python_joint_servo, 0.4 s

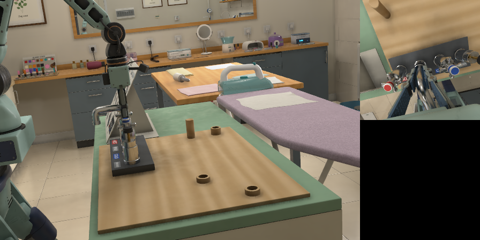R joints 1 14 8 126 -2 40 9, 403 43 115, 1 1 -100, -1 -100 -1, 21. Torso joints 376. Base. Camera 369 -1304 436, 15 96 -24, 98 -18 -10
arm.servo_j([0.014, 0.250, 0.136, 2.196, -0.042, 0.691, 0.161])
arm.gripper.move(0.021)
torso.move(0.376)
base.move(0.000, 0.000, 0.000)

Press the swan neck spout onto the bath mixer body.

arm.servo_j([0.002, 0.247, 0.133, 2.195, -0.059, 0.695, 0.183])
arm.gripper.move(0.038)
